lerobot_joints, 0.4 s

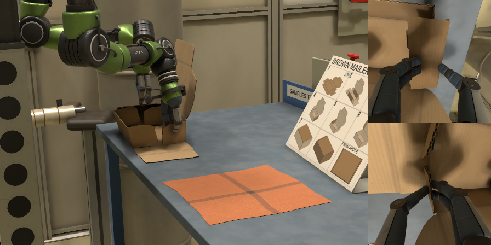R joints -38 -7 94 -27 -98 -55, 366 -41 57, 9 21 -97, -9 98 20, 0, tips 0 -8 145, 12 7 147, -12 7 147. L joints -17 -16 108 -40 -98 -82, 351 213 105, 0 0 -100, 9 100 0, 32, tips 0 25 145, 12 -24 146, -12 -24 146. Torso joints 784. Base. Camera -243 -1759 536, 34 91 -25, 93 -36 -4
{"right_j1.pos": -38.1, "right_j2.pos": -7.4, "right_j3.pos": 93.7, "right_j4.pos": -26.8, "right_j5.pos": -97.6, "right_j6.pos": -55.2, "right_grip.pos": 0, "right_thumb_x.pos": 0.0, "right_thumb_y.pos": -7.9, "right_thumb_z.pos": 145.0, "right_index_x.pos": 11.5, "right_index_y.pos": 7.1, "right_index_z.pos": 146.6, "right_middle_x.pos": -11.5, "right_middle_y.pos": 7.4, "right_middle_z.pos": 146.7, "left_j1.pos": -16.5, "left_j2.pos": -16.3, "left_j3.pos": 108.2, "left_j4.pos": -39.5, "left_j5.pos": -98.5, "left_j6.pos": -82.4, "left_grip.pos": 25, "left_thumb_x.pos": 0.0, "left_thumb_y.pos": 25.3, "left_thumb_z.pos": 145.4, "left_index_x.pos": 11.5, "left_index_y.pos": -23.7, "left_index_z.pos": 146.4, "left_middle_x.pos": -11.5, "left_middle_y.pos": -24.1, "left_middle_z.pos": 146.5, "t1.pos": 783.8, "forward.pos": 0.0, "left.pos": 0.0, "turn_left.pos": 0.0}

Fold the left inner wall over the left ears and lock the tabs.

{"right_j1.pos": -38.1, "right_j2.pos": -7.4, "right_j3.pos": 93.6, "right_j4.pos": -26.8, "right_j5.pos": -97.5, "right_j6.pos": -55.1, "right_grip.pos": 0, "right_thumb_x.pos": 0.0, "right_thumb_y.pos": 2.2, "right_thumb_z.pos": 140.7, "right_index_x.pos": 11.5, "right_index_y.pos": -0.9, "right_index_z.pos": 143.4, "right_middle_x.pos": -11.5, "right_middle_y.pos": -1.9, "right_middle_z.pos": 142.8, "left_j1.pos": -12.8, "left_j2.pos": -17.8, "left_j3.pos": 110.3, "left_j4.pos": -36.0, "left_j5.pos": -96.3, "left_j6.pos": -85.3, "left_grip.pos": 31, "left_thumb_x.pos": 0.0, "left_thumb_y.pos": 28.2, "left_thumb_z.pos": 145.4, "left_index_x.pos": 11.5, "left_index_y.pos": -27.7, "left_index_z.pos": 146.4, "left_middle_x.pos": -11.5, "left_middle_y.pos": -29.7, "left_middle_z.pos": 146.5, "t1.pos": 783.7, "forward.pos": 0.0, "left.pos": 0.0, "turn_left.pos": 0.0}
